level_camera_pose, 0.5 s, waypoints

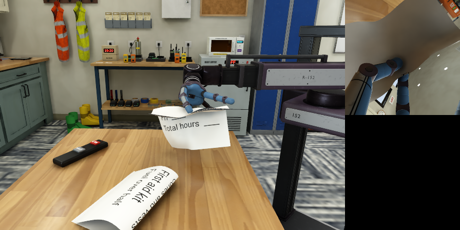R 59 221 703, -6 27 -96, 25 -93 -28, 72, tips 0 -9 147, 99 57 126, -8 6 148. Camera 1260, 0 31 95, 100 -1 0
R515555426494527404525407472072t500500500i500500500m500500500

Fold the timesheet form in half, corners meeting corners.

R515560429494536407525410464070t500501499m502499499
